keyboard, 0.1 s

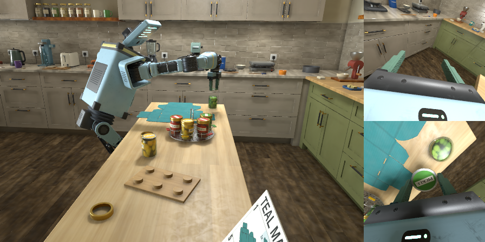R 239 378 1867, 0 100 0, 66 0 75, 65. L -144 302 2394, 78 27 56, 58 0 -81, 94. Base. Camera 553, 0 32 95, 100 -1 0

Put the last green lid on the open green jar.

R> a5 w22 q5 x4
